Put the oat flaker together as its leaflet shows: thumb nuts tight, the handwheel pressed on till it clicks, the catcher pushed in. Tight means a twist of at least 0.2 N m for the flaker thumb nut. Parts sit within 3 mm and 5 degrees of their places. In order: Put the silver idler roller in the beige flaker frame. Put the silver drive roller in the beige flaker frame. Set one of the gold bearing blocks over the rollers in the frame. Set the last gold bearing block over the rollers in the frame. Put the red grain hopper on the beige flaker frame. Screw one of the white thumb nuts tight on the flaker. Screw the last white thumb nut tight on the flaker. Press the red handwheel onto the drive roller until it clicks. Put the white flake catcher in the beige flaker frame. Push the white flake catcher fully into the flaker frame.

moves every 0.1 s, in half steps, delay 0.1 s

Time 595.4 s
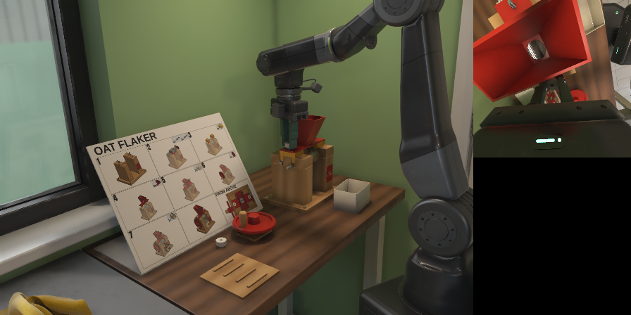C517 R533581532500600500539500408024e581490460

R503500499500610500500
R503500499500610500500
R503502499500610500500
R503502499500608500500
R503502499500608500500
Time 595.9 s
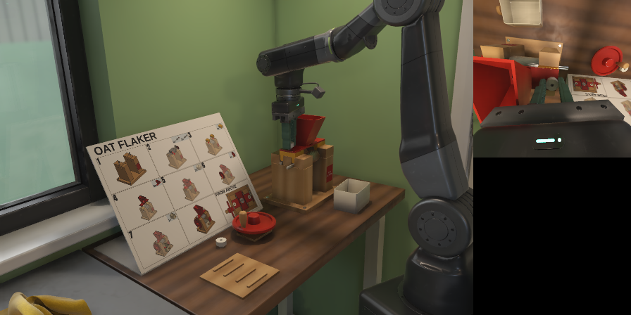C517 R533581533500600500432500426024e581490460

R503502499501610498500
R503502499501610498500
R503502499500610500500
R503502499500610500500
R503502499500608500500
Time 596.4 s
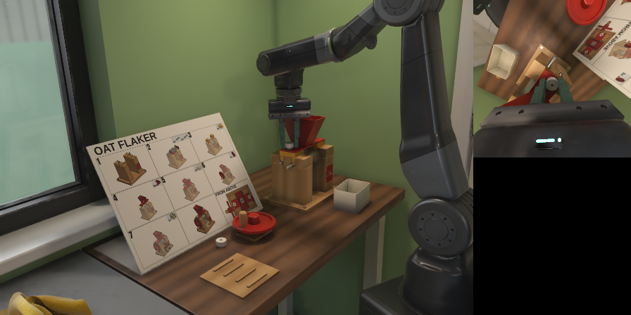C517 R533581533500600500402500522024e581490460

R503502499500608500500
R501502498500610500500
R501502498500610500500
R501502498500608500500
R501502498500608500500
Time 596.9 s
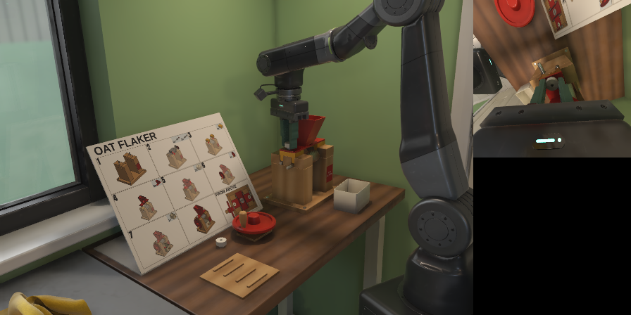C517 R533581532500600500459500591024e581490460

R501502498500610500500
R501502498501610498500
R501502498501602498500
R501502498500564500500
hold
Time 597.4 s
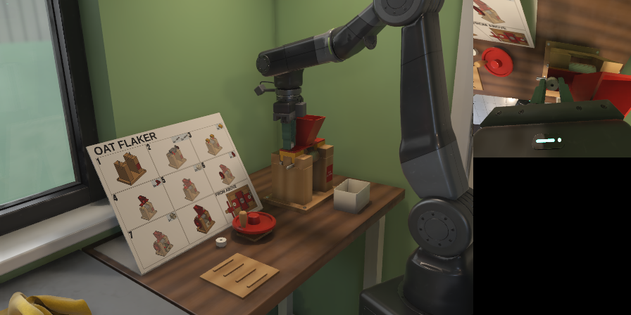C517 R533581532500600500552500585024e581490460

hold
hold
R501502498500500500515
R501502498500500500509
hold
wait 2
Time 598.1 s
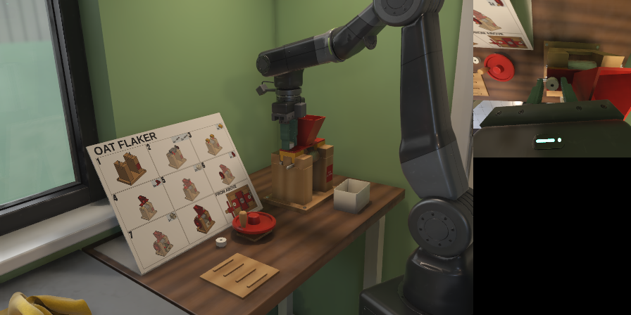C517 R533581532501600500556500583039e580490460

hold
R502498501500474500500
R502498501500430500500
R501498498500398500500
R501498498500390500500
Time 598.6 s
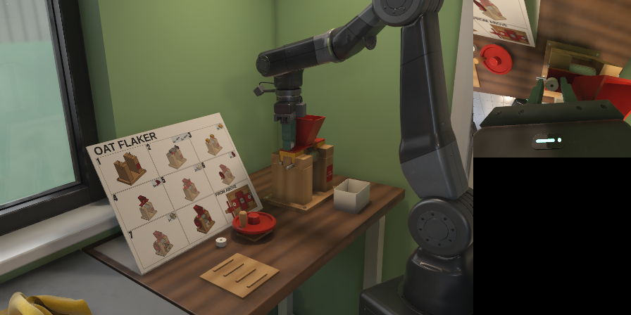C517 R533581533501600500534500594033e580490460

R503496499499390502500
R503496499499388502500
R501498498500388500500
R501500498500388500500
R501500498500388500500
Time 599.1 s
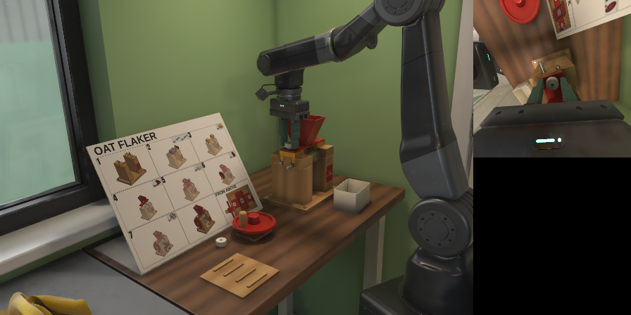C517 R533581532500600500435500576033e581490460

R503498499500390500500
R501498498500390500500
R500500500500388500500
R500500500500388500500
R503500499500390500500
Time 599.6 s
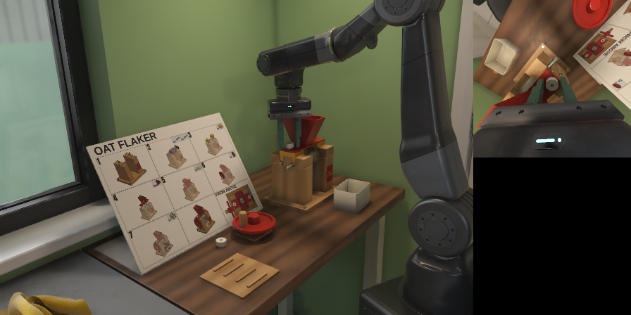C517 R533581532500600500405500470033e581490460

R503498499500390500500
R501498498500388500500
R501500498500388500500
R501500498500388500500
R502498501500390500500
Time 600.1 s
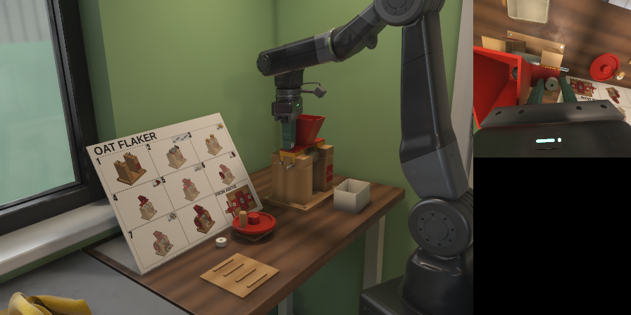C517 R533581532500600500469500405033e581490460

R502498501500390500500
R501500498500388500500
R501500498500388500500
R501498498500388500500
R503498499500390500500
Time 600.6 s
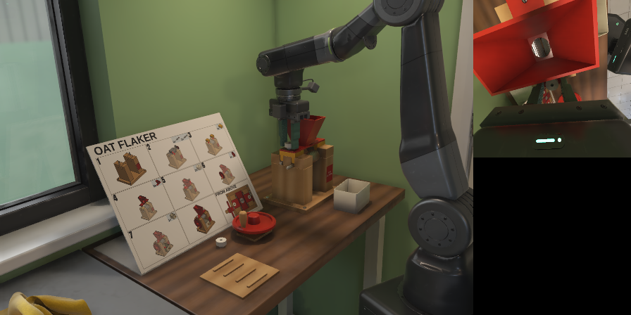C517 R533581532500600499575499434033e580490460

R503498499500390500500
R501500498500388500500
R500500500499414502500
R500498500499460502500
R503498499500490500500
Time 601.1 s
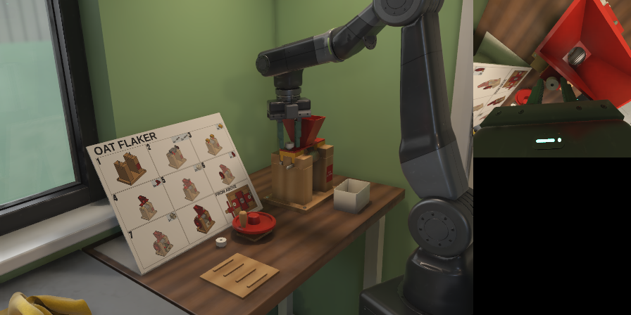C517 R533581532501600499599500516033e580490460

hold
hold
R500500500502500501467
hold
hold
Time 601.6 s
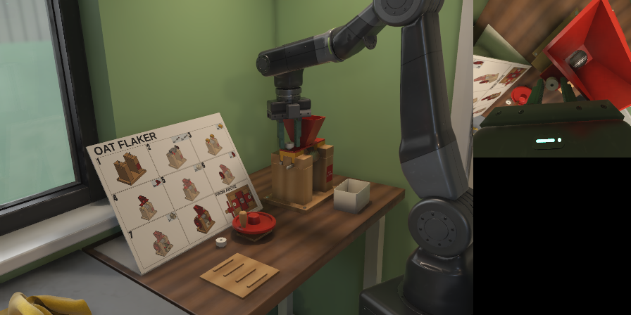C517 R533581533500600500598500520033e581490460

R501498498
hold
hold
R501498498500526500500
R501498498500570500500
R501498498500600500500
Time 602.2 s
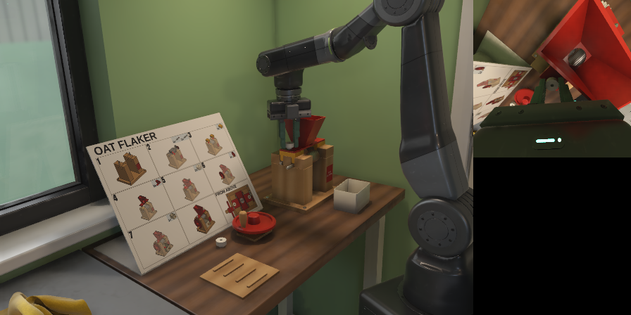C517 R533581533500600500600500496024e581490460

R501498498500610500500
R501498498500612500500
R501498498500612500500
R501498498500612500500
R501498498500612500500
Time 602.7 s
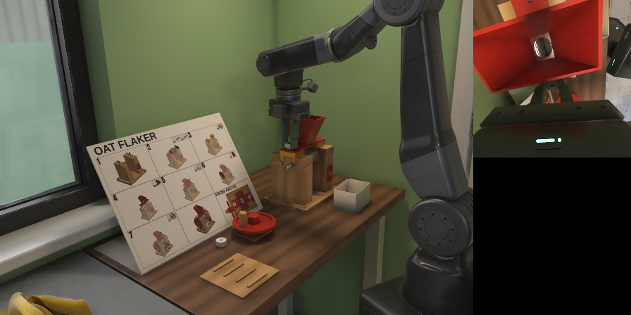C517 R533581532500600500555500416024e581490460

R501498498500610500500
R501498498500610500500
R501498498500612500500
R501498498500612500500
R501498498500612500500
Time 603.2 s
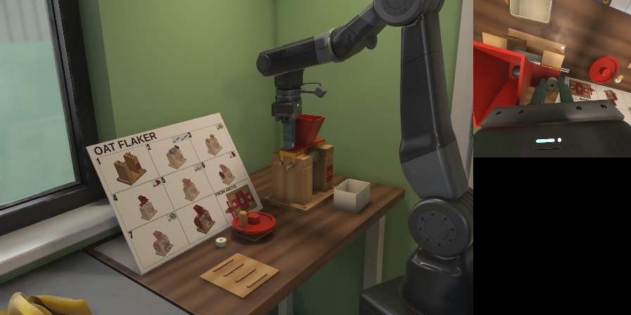C517 R533581532500600500454500411024e581490460

R501498498501612498500
R501498498501610498500
R501498498500610500500
R501498498500612500500
R501498498500612500500
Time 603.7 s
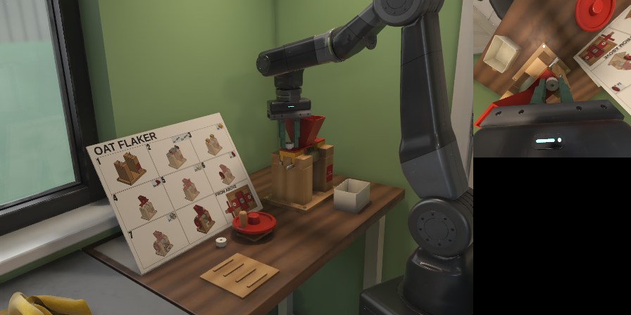C517 R533581532500600499400500507024e581490460

R503498499501612498500
R503498499501612498500
R503498499501610498500
R501498498500610500500
R501498498500612500500
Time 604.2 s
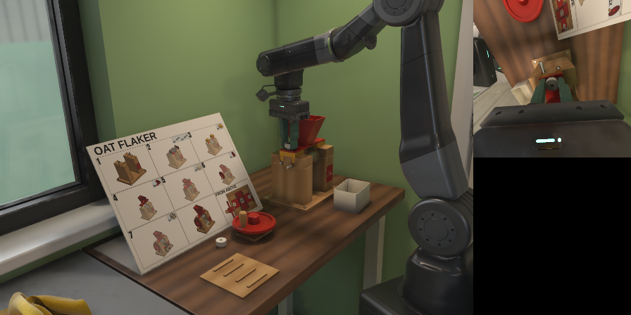C517 R533581532500600500447501585024e581490460

R503500499501612498500
R503500499501612498500
R503500499500612500500
R501500498500586500500
R501498498500540500500
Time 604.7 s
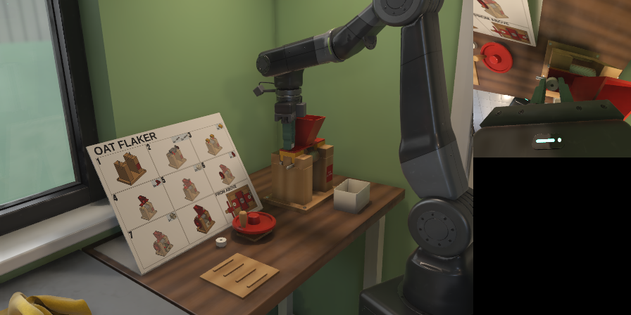C517 R533581532500600499551500586024e580490460

R501498498500510500500
hold
hold
R503498499500500500515
R503498499500500500509
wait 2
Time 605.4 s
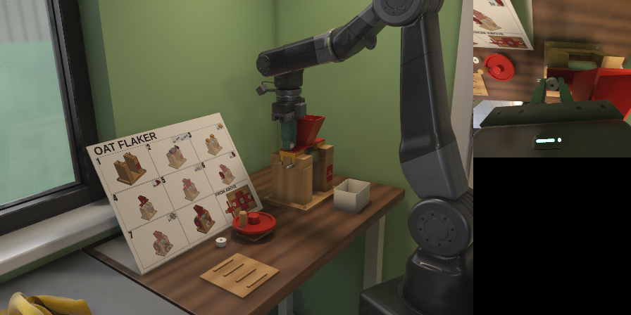C517 R533581532500600499555500583039e581490460

R501500498
hold
R501500498500474500500
R501498498500430500500
R503498499500400500500
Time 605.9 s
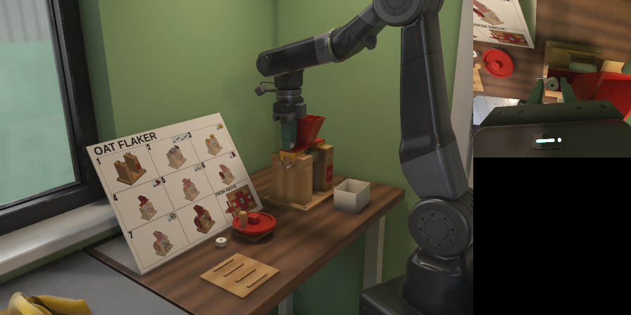C517 R533581532500600499542500591033e580490460

R502498501500390500500
R500500500500388500500
R501500498499388502500
R503498499499388502500
R503498499500390500500
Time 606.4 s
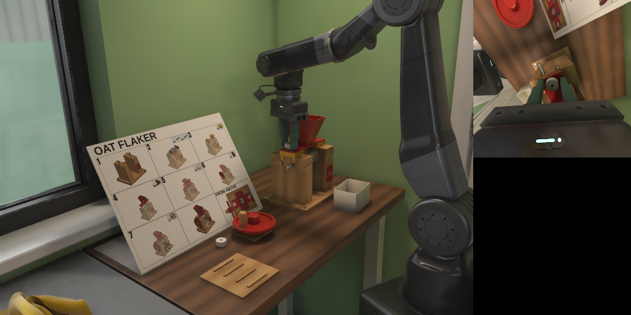C517 R533581532500600500443500582033e580490460

R501500498500390500500
R501500498500388500500
R503498499500388500500
R501498498500388500500
R500498500500390500500
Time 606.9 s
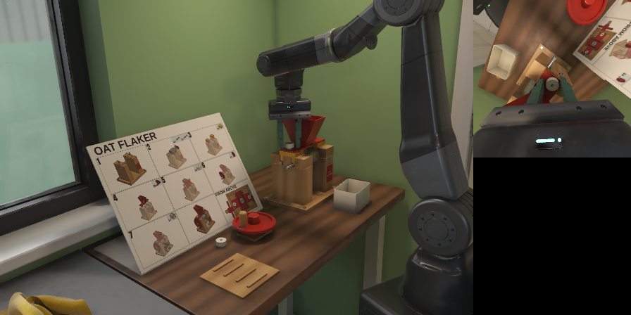C517 R533581532500600500400500490033e581490460

R500500500500390500500
R503500499500388500500
R503500499500388500500
R501498498500390500500
R501498498500390500500
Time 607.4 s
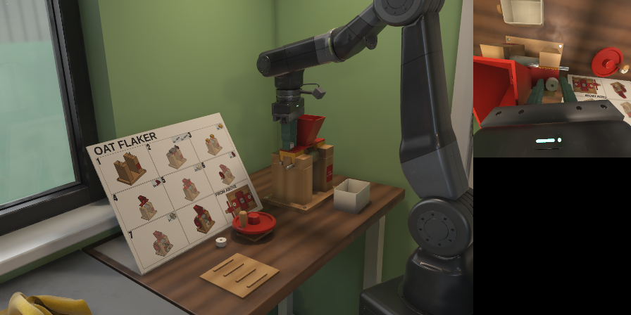C517 R533581532500600500459500409033e581490460

R501498498500388500500
R503498499500388500500
R502500501500388500500
R500500500500390500500
R501500498500390500500
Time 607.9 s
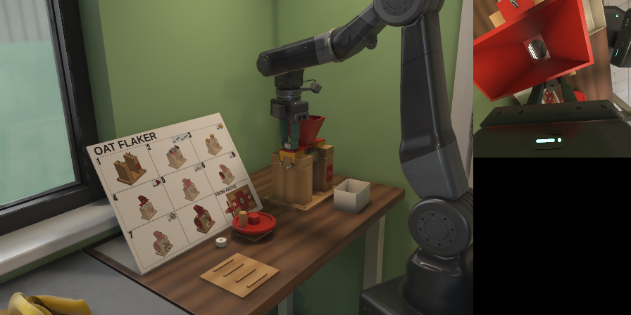C517 R533581533500600500560500420033e581490460

R501498498500388500500
R503498499500388500500
R503498499500390500500
R501500498500414500500
R501500498500458500500
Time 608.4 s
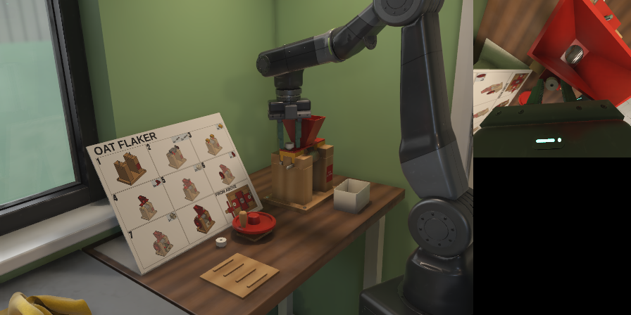C517 R533581532501600500600499510033e581490460

hold
hold
R502498501500500500467
hold
hold
hold
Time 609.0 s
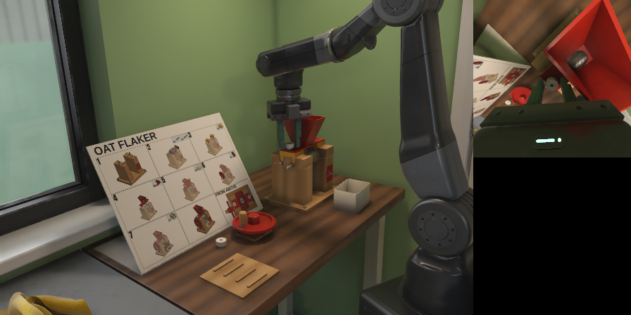C517 R533581533501600500598499520033e580490460

hold
hold
R501498498500508500500
R501498498500548500500
R501500498500590500500
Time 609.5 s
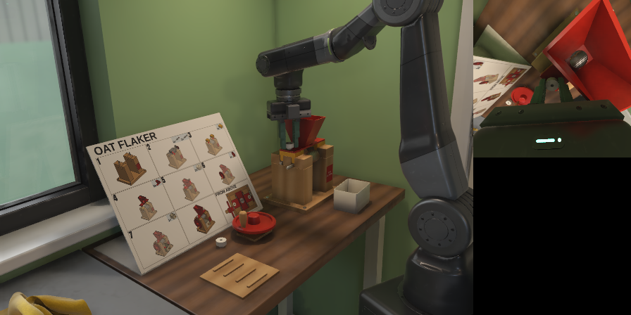C517 R533581533501600500598499518024e580490460

R501500498502608501500
R501500498502610501500
R501500498500610500500
R501500498500612500500
R501500498500612500500
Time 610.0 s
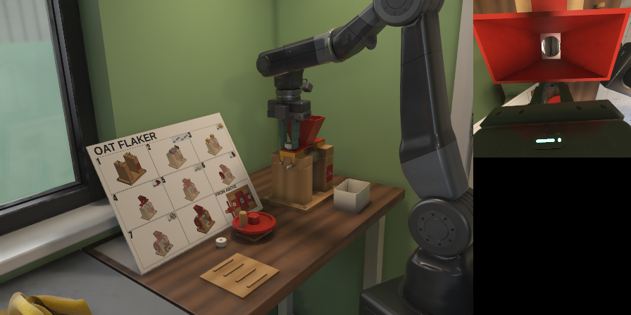C517 R533581533501600500571500430024e580490460

R501500498500612500500
R501500498500612500500
R501500498500610500500
R501500498500610500500
R501500498500612500500
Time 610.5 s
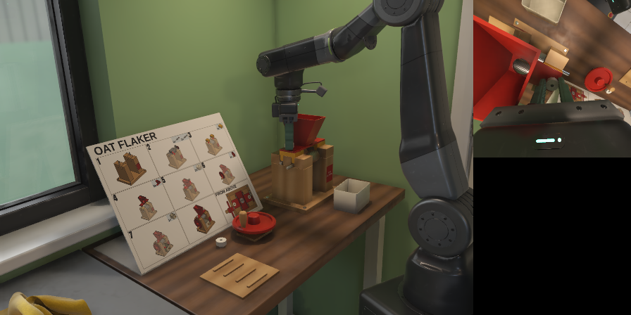C517 R533581532500600499474500403024e580490460

R501500498501612498500
R501500498501612498500
R501500498500612500500
R501500498502612501500
R501500498503610499500
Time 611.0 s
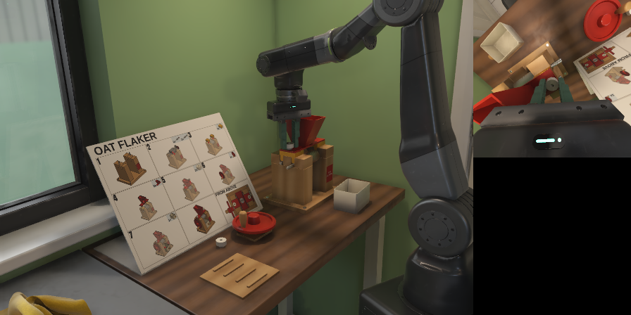C517 R533581532500600499401500486024e581490460

R503500499500610500500
R503500499500612500500
R503500499500612500500
R503500499500612500500
R503500499500612500500
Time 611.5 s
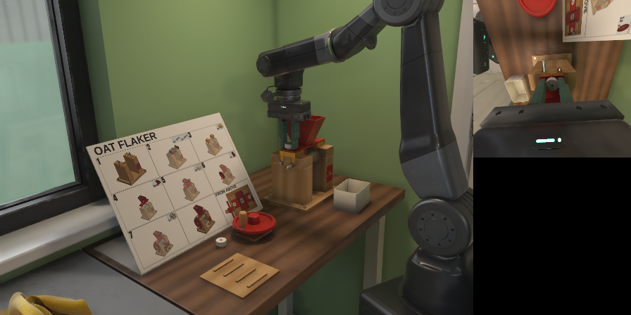C517 R533581532500600500439500579024e581490460

R503500499500610500500
R503500499500610500500
R503500499500612500500
R503500499500604500500
R503500499500564500500
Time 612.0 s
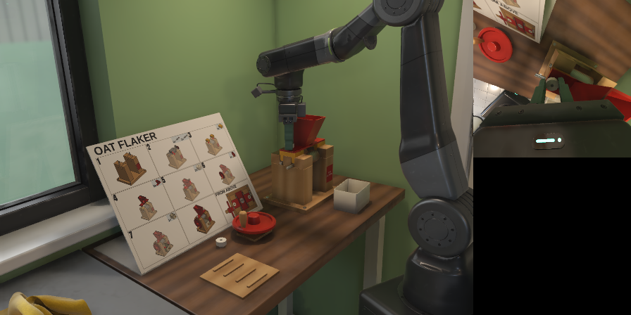C517 R533581533500600500538500592024e581490460

R503500499500522500500
hold
hold
R503500499500500500515
R503500499500500500509
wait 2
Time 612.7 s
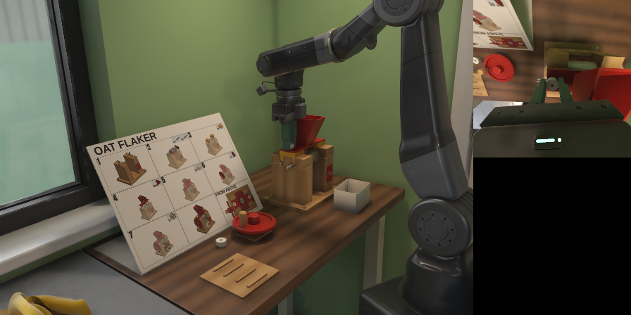C517 R533581533500600500556500583024e581490460

hold
R501498498
hold
hold
R500498500500474500500
R500500500500430500500
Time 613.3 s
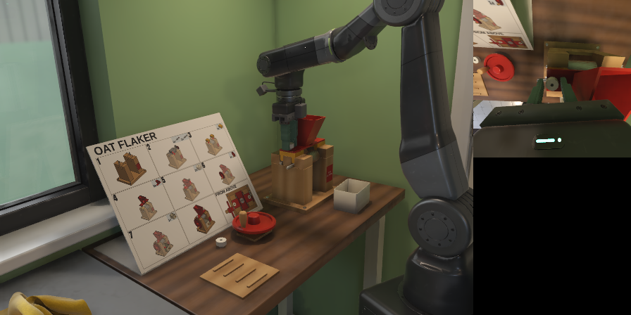C517 R533581532500600500555500583033e581490460

R501500498500400500500
R503498499500390500500
R503498499500388500500
R501500498500388500500
R501500498500388500500
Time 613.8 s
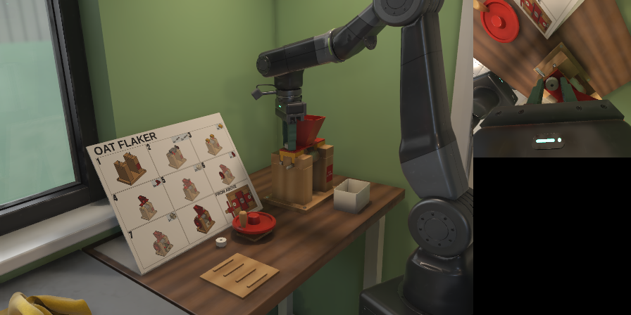C517 R533581533500600500471500596033e580490460

R503498499500390500500
R503498499500390500500
R501498498500388500500
R500500500498388499500
R500500500498390499500
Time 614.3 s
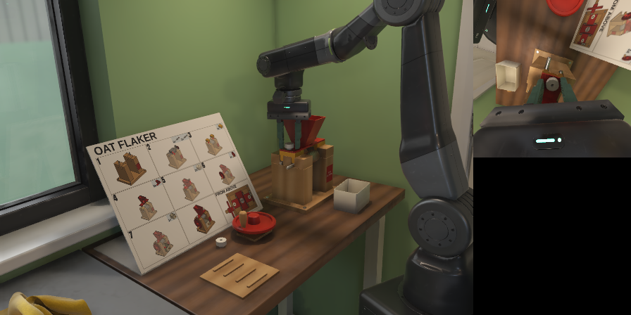C517 R533581532500600500401500511033e580490460

R503500499500390500500
R503498499499388502500
R501498498500388500500
R500500500500388500500
R501498498500388500500
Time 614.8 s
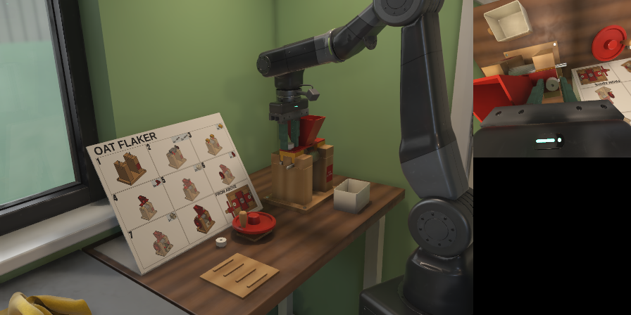C517 R533581532500600500441500419033e580490460

R503498499500390500500
R501498498500390500500
R501500498500388500500
R501500498500388500500
R503500499500390500500
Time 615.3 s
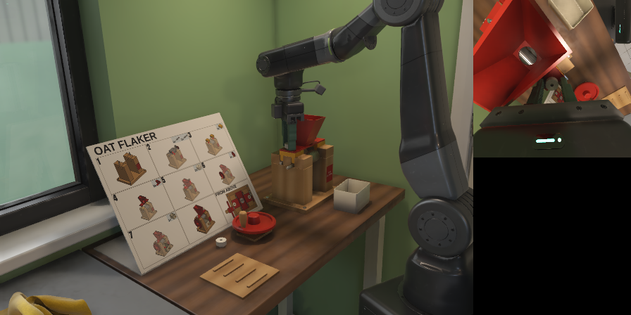C517 R533581532500600500542500409033e580490460

R502498501500390500500
R502498501500388500500
R501498498500388500500
R501500498500390500500
R501500498500414500500
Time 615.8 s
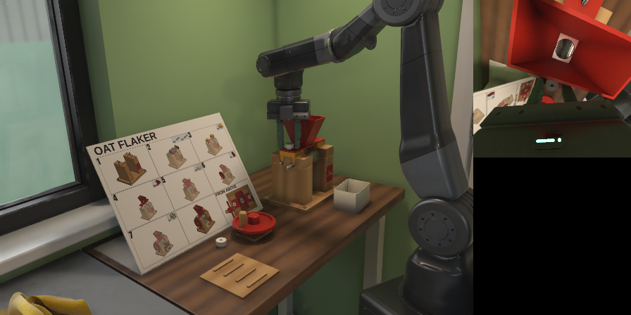C517 R533581532501600500598499481033e580490460

R503500499500458500500
R503498499
hold
hold
R500498500499500502467
